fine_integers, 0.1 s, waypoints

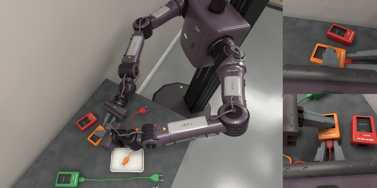R 631 279 16, 60 48 -63, 63 -78 0, 19. L 677 315 37, 65 -53 -55, -64 -77 -2, 0. Camera 617 667 854, -19 -52 -83, -96 27 5
63104,27896,1587,-24608,-8641,-11663,1885,67706,31452,3652,23703,-8766,12839,0

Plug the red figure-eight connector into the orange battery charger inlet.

63165,27872,1476,-24711,-8650,-11704,3385,67283,31593,1661,23925,-8761,12140,31
